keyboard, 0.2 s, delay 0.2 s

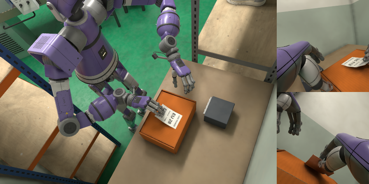R -106 914 399, 74 53 -41, 47 -85 -25, 0, tips 15 42 124, 21 53 125, 4 53 124, -12 49 121. L 3 889 495, -5 84 -54, -59 41 70, 66, tips 15 -6 125, 21 -87 126, 4 -87 125, -13 -88 121. Base. Camera 1063, -20 85 48, 97 23 0

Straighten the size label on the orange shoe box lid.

R> a1 f2 w1 L> f2 s20 k1 j3
